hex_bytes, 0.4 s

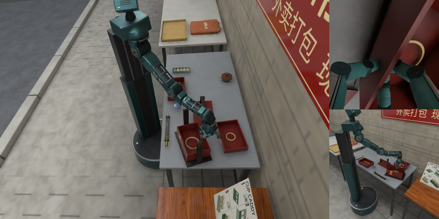R 143 1236 801, -36 93 -1, -93 -36 -10, 2, tips 0 -16 150, 5 3 151, -5 3 151. Base. Camera 2121, -7 75 65, 100 10 0

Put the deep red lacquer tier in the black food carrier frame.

84C80380080D77E933BC4800800800800800800800800800800800800
